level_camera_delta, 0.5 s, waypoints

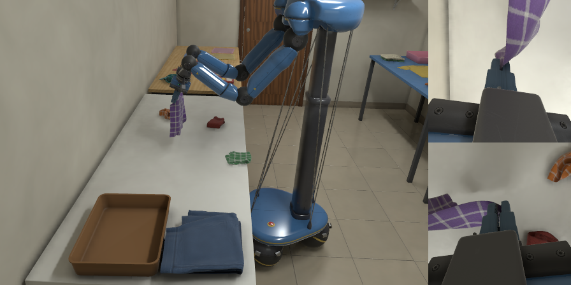R -190 659 1971, -38 93 2, -5 -4 100, 7. L -197 658 1773, -37 92 15, 92 38 -3, 2. Base. Camera 950, 1 45 89, 100 -2 0

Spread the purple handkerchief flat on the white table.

R551501487500500503498 L552502485500500504498 B500500500
